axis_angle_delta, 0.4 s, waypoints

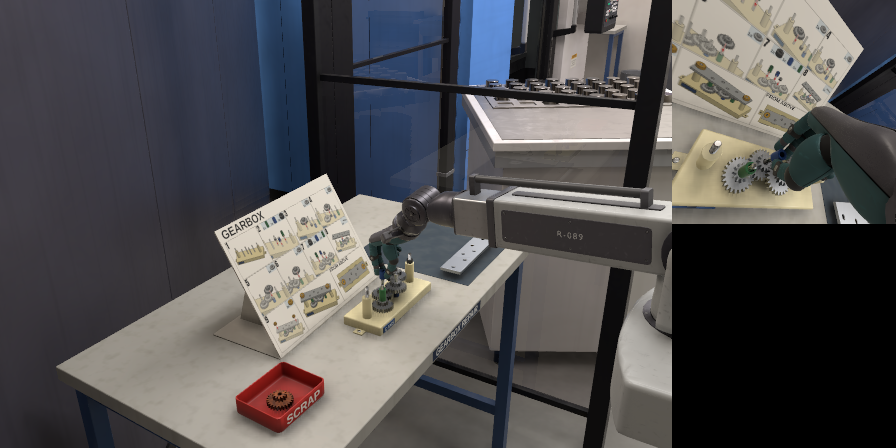R 691 -121 100, 2 -3 -100, 94 -34 3, 9, tips 15 35 121, 23 61 122, 6 58 123, -8 30 69, -17 31 62. Base. Camera 22 999 778, 53 -75 -39, -82 -57 -3

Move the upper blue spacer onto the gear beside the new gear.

position: 0.0 0.1 -2.3; gripper: 0.0; thumb: 0.0 0.5 -0.2; index: 0.0 -0.2 0.0; middle: 0.0 -0.2 -0.1; ring: 0.0 0.0 0.0; little: 0.1 0.0 0.1
base: 0.0 0.0 0.0
